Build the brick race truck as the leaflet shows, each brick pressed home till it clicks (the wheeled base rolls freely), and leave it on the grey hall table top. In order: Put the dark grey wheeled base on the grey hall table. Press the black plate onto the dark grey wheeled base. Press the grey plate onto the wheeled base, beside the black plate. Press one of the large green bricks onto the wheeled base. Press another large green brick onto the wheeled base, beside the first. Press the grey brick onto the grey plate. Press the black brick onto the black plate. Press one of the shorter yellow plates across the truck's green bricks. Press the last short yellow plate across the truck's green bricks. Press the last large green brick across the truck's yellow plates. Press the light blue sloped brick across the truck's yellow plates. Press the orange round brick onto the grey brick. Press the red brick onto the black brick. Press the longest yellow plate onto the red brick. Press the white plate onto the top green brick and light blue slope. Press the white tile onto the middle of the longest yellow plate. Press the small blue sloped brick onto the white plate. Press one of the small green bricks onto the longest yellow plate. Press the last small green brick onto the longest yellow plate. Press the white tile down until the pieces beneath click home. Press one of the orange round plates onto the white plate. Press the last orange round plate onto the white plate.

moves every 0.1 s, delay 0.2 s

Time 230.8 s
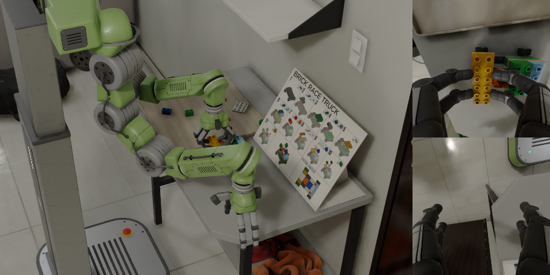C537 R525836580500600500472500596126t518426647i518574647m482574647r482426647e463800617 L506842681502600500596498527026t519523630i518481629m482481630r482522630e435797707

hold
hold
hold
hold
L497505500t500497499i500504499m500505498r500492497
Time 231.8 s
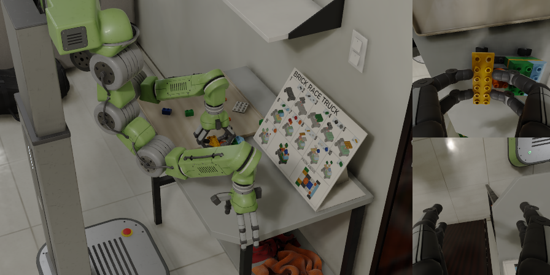C537 R525836580500600500472500596126t518426647i518574647m482574647r482426647e463800617 L506842681501600500596499527027t519523629i518480629m482480629r482523630e435797707

L499497501i500495500m500495500
Lt500501501i500495501m500495501r500502501
L499498500
hold
hold
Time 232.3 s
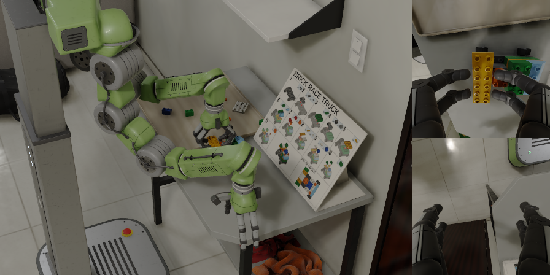C537 R525836580500600500472500596126t518426647i518574647m482574647r482426647e463800617 L506841681501600500596499527035t519526630i518475630m482475630r482526630e436797707

L499499501
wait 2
L499498500
L499495500
L499492500
L499490501t500501500i500498500m500498500r500502500
L500491505500501500500t500507502i500492503m500492502r500507502
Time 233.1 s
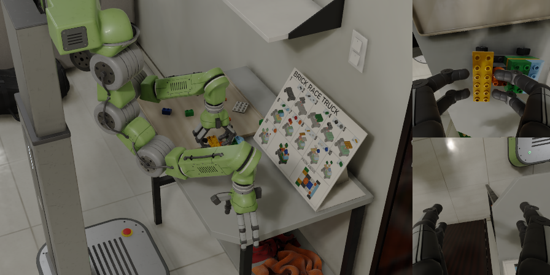C537 R525836580500600500472500596126t518426647i518574647m482574647r482426647e463800617 L506839680501600500596499527036t519526630i518474630m482474630r482526631e436796707

L502493512500502500500r500508502
L505496522500505500500r500506502
L509497532500507500500t500502501
L513499543500509500500
L517501552500511500500
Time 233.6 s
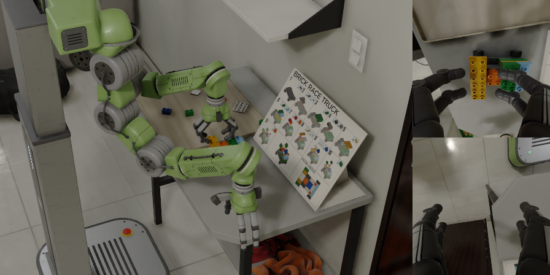C537 R525836580500600500472500596126t518426647i518574647m482574647r482426647e463800617 L509836689501600500598499521050t519533632i518467633m482467632r482533633e437794710

L518504557500512500500
L517506558501513500500
L517508557501513500500
L517509557501512499500
L517510557500512499500
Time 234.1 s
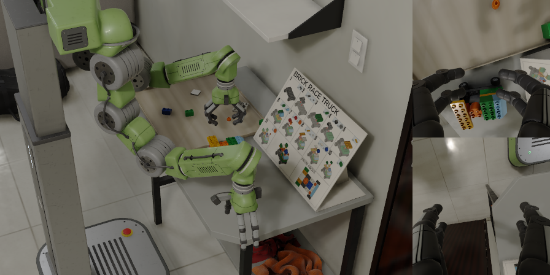C537 R525836580500600500472500596126t518426647i518574647m482574647r482426647e463800617 L517838715500600500600500501051t519533633i518467633m482467632r482533633e443792721

L517512557500512499500
L518513557501512499500
L517513556501512499500
L514512548501510500500
L511510538501508499500
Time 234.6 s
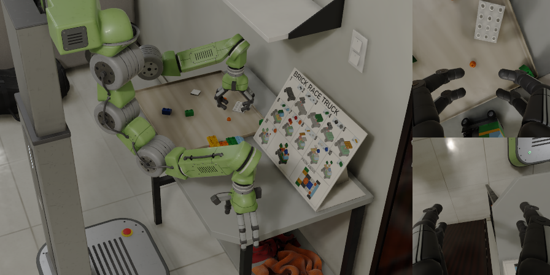C537 R525836580500600500472500596126t518426647i518574647m482574647r482426647e463800617 L527845746500600499598500478051t519533633i518467633m482467632r482533633e453787734

L507507525501505499500
L504504515501503499500
L501501506
hold
hold
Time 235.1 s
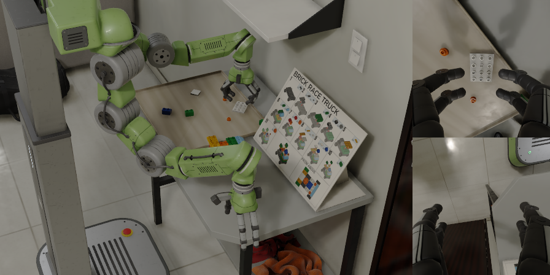C537 R525836580500600500472500596126t518426647i518574647m482574647r482426647e463800617 L532849761500600500594500467051t519533633i518467633m482467632r482533633e458782740

L499500500
hold
L499503500
L499507500
L498513500
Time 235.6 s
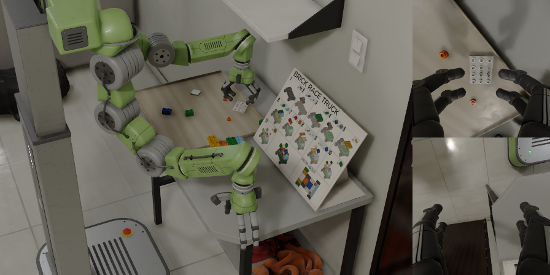C537 R525836580500600500472500596126t518426647i518574647m482574647r482426647e463800617 L532850761500600500594500467051t519533633i518467633m482467632r482533633e458783740

L498515501
L498514501
L499511501
L499508500
L499504500
